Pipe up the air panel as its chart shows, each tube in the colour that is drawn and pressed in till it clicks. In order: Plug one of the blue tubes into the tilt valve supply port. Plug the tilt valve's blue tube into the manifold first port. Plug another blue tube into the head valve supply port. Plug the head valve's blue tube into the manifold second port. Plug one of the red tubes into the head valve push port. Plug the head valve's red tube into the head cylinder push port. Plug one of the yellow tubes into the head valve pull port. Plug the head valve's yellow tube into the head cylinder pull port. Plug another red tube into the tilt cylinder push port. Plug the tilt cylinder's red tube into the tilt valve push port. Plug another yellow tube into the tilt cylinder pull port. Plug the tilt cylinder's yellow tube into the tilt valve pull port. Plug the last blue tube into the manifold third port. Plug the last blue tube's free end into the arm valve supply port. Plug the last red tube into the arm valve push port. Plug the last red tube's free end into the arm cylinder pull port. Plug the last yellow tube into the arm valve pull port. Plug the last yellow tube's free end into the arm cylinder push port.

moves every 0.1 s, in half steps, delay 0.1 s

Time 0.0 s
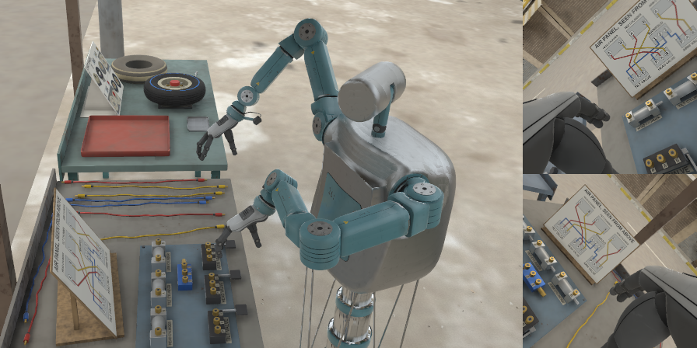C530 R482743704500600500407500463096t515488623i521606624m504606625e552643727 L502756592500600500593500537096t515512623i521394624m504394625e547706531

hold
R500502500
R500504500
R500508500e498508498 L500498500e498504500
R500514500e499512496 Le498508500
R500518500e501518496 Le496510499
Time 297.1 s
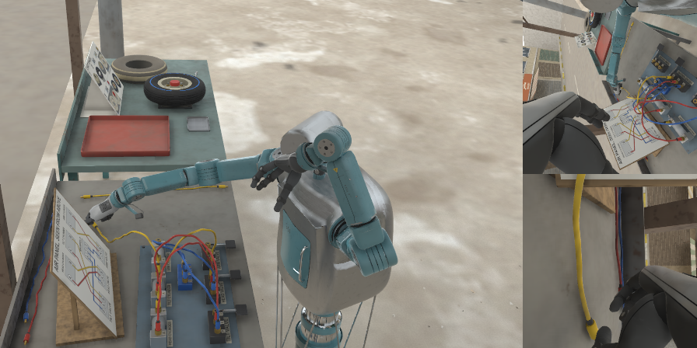C530 R373823711466579550417500444013t517527607i517567608m506544574e473777733 L517693559448581473538494408096t515512623i521394624m504394625e579711533

R500500500
R497510506498498500500
R494520511
R491526513496500499500
R489528512
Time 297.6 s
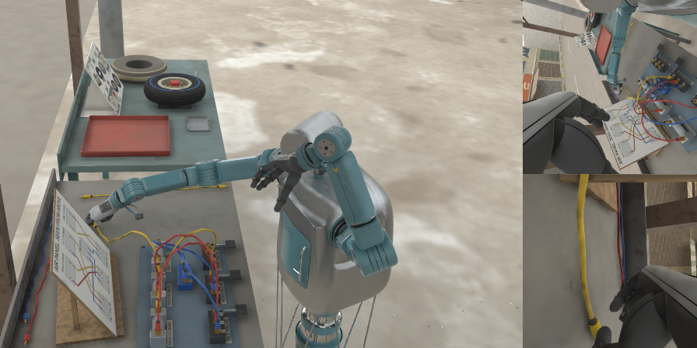C530 R373825713466580549418500443013t517527607i517567608m506544574e473778733 L517693559448581473538494408096t515512623i521394624m504394625e579711533

R491524513
R491520513
R494516509
R495512505
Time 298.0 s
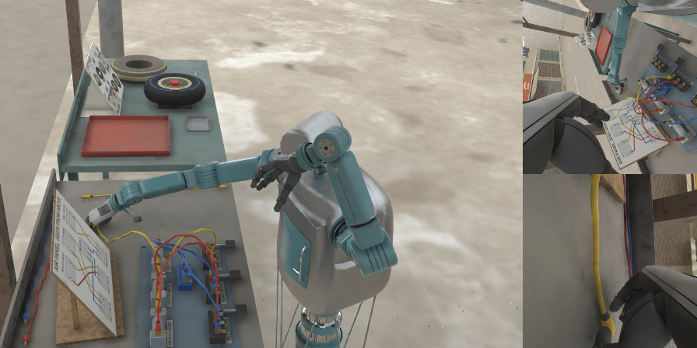C530 R371830715466581548418500443013t517527607i517567608m506544574e473779730 L517693559448581473538494408096t515512623i521394624m504394625e579711533

R497508504
R499508504500500498500
hold
Rt501502500i500498500
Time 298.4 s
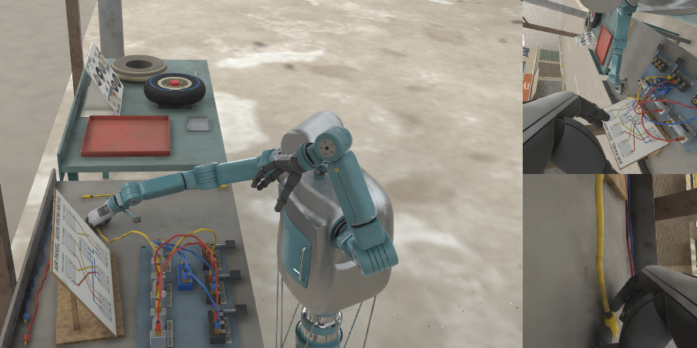C530 R370831716466581548418499443013t517527606i517567607m506544574e472779729 L517693559448581473538494408096t515512623i521394624m504394625e579711533

R499506504500500500500t501505500i501496500
hold
Ri500496501
R502506502i500496501
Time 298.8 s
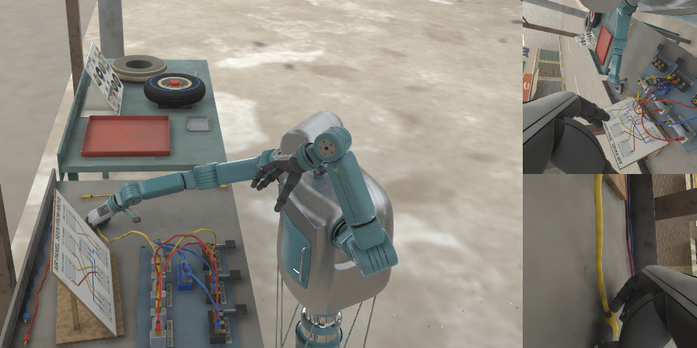C530 R370831716466581548418499443008t517531606i518564607m506544574e472779729 L517693559448581473538494408096t515512623i521394624m504394625e579711533

Ri500496501
Rt500502500i500495500
Rt500503500i501495500
Ri501495500
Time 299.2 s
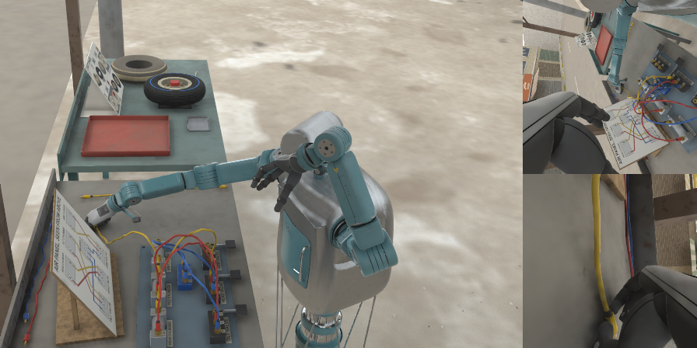C530 R370831716466581548418499443004t518533606i518561608m506544574e472779729 L517693559448581473538494408096t515512623i521394624m504394625e579711533

Rt500501499i500498499
Rt501508495i501492495m500500498
Rt502514492i503486492m500500497
Rt502515492i503485492
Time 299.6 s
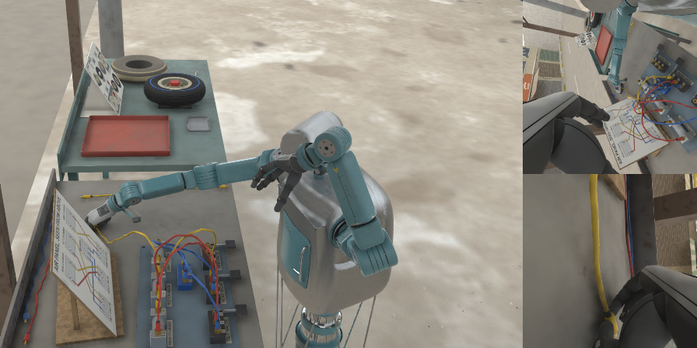C530 R370831716466581548418499443002t517534605i518559607m506544573e472779729 L517693559448581473538494408096t515512623i521394624m504394625e579711533

Rt502516491i503484491m500500497
Rm500500497
Rt502517491m500500497
Rm500500497
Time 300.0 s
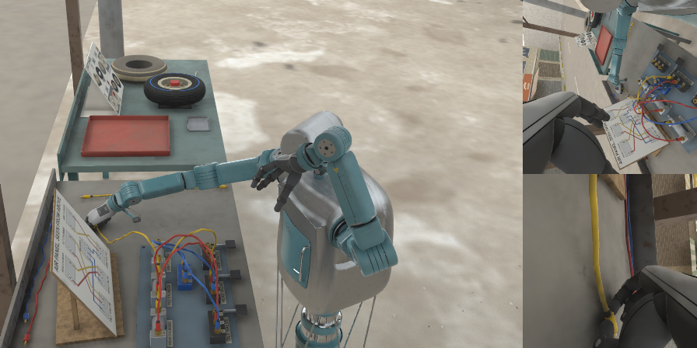C530 R370831716466581548418499443002t518535606i519559607m506544569e472779729 L517693559448581473538494408096t515512623i521394624m504394625e579711533

hold
R502504500500500498500t502516491m501500497
R505484497495500493500
R507458493488500489500m500500497
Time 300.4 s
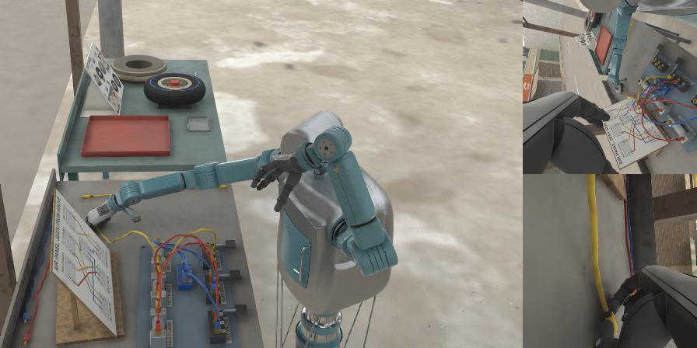C530 R370831716467582547418499443001t518535606i520559608m506544566e472779729 L517693559448581473538494408096t515512623i521394624m504394625e579711533

R511430486480504486500
R519420477475506483500t502513493i501487492m500501498e493460517
R522420472471508482500t501509495i500490494
R522426470469508482500t502511494i501488493
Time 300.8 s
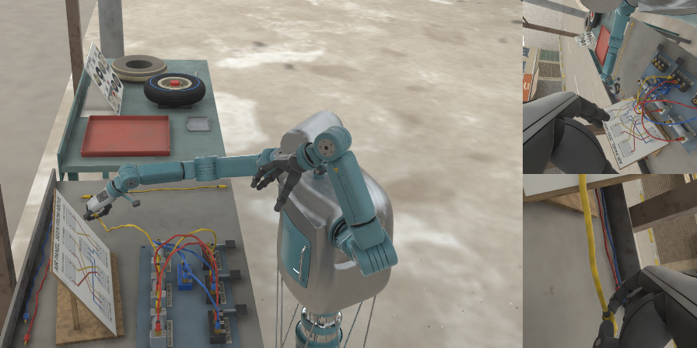C530 R373816712477591535416499445002t518535606i520559608m506545563e471773733 L517693559448581473538494408096t515512623i521394624m504394625e579711533

R525432468467510481500t502513493i501487492
R525438466467510481500t502515491i502486491
R525442466469510484500t501511495i498489494
R527446467469510484500t502506498i496493496m500501499
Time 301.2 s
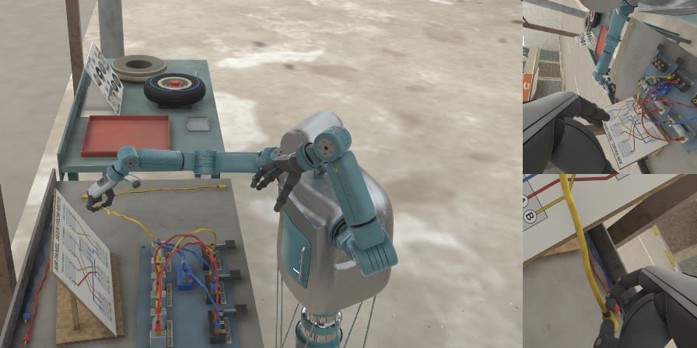C530 R379803704491599513412498452001t517536605i522558608m507545563e470767734 L517693559448581473538494408096t515512623i521394624m504394625e579711533

R529448467469512484500
R529450467469512484500i501493496
R531450467466512485500t501507496m500499501
R531450467466512487500
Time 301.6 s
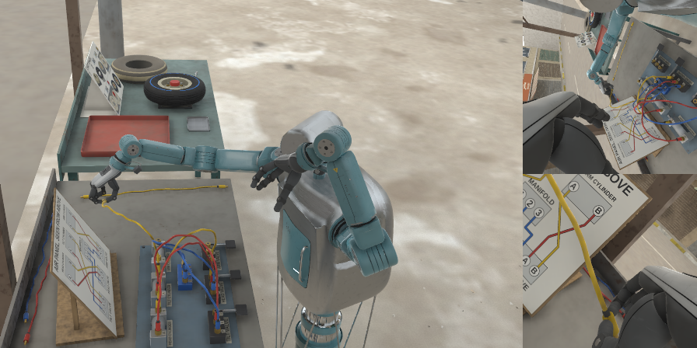C530 R386791696503599490408498460002t518534606i518558608m507546562e470765735 L517693559448581473538494408096t515512623i521394624m504394625e579711533

R532452470468512488500
R532454470468512488500
R534454470466514487500
R535454468466514487500e512504525
